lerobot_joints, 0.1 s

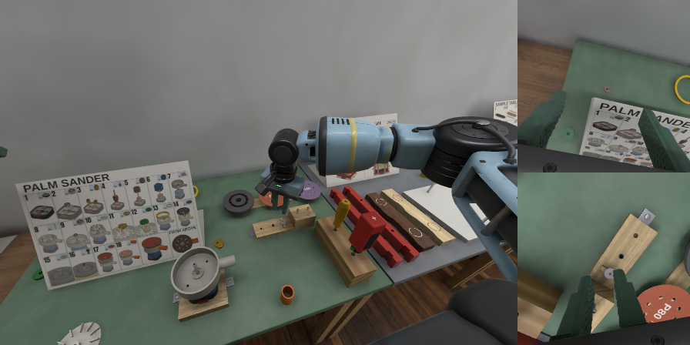R joints 120 37 -105 95 96 -80 102, 520 -192 149, 1 -1 -100, 70 71 0, 22. L joints 137 55 -102 70 -88 71 15, 653 464 369, 56 0 -83, 0 -100 0, 78. Torso joints 455. Base. Head -16 36. Camera 168 -24 565, 77 -22 -59, -28 -96 0
{"right_j1.pos": 119.8, "right_j2.pos": 36.7, "right_j3.pos": -105.5, "right_j4.pos": 95.4, "right_j5.pos": 96.0, "right_j6.pos": -79.7, "right_j7.pos": 101.7, "right_grip.pos": 20, "left_j1.pos": 136.6, "left_j2.pos": 55.3, "left_j3.pos": -101.7, "left_j4.pos": 70.0, "left_j5.pos": -88.2, "left_j6.pos": 71.1, "left_j7.pos": 14.9, "left_grip.pos": 71, "t1.pos": 454.9, "forward.pos": 0.0, "left.pos": 0.0, "turn_left.pos": 0.0, "pan.pos": -16.0, "tilt.pos": 36.5}

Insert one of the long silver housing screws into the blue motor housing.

{"right_j1.pos": 119.1, "right_j2.pos": 40.6, "right_j3.pos": -107.3, "right_j4.pos": 90.4, "right_j5.pos": 95.9, "right_j6.pos": -78.5, "right_j7.pos": 93.3, "right_grip.pos": 20, "left_j1.pos": 136.6, "left_j2.pos": 55.3, "left_j3.pos": -101.7, "left_j4.pos": 69.9, "left_j5.pos": -88.2, "left_j6.pos": 71.1, "left_j7.pos": 14.8, "left_grip.pos": 71, "t1.pos": 454.9, "forward.pos": 0.0, "left.pos": 0.1, "turn_left.pos": 0.0, "pan.pos": -16.0, "tilt.pos": 36.5}
